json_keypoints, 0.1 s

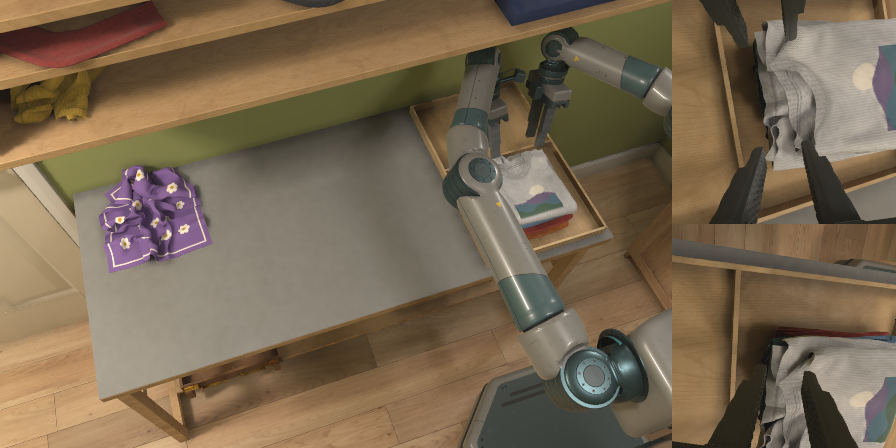R 712 -48 931, -33 12 -94, -94 2 34, 37. L 714 80 932, -33 -15 -93, -94 1 33, 37. Base. Camera -59 742 2191, 47 -14 -87, -30 -95 -1
{"right": {"points": [752.1, -62.7, 1043.3, 738.9, -48.7, 921.5, 685.6, -47.7, 940.6]}, "left": {"points": [753.1, 97.9, 1043.4, 686.6, 80.3, 941.1, 740.4, 79.8, 922.1]}, "base": [0.0, 0.0, 0.000]}

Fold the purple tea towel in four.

{"right": {"points": [734.3, -62.7, 1063.7, 740.1, -48.7, 941.4, 684.5, -47.7, 952.0]}, "left": {"points": [736.2, 98.9, 1062.8, 685.9, 81.1, 951.6, 742.0, 80.5, 941.0]}, "base": [-0.1, 0.1, 0.000]}
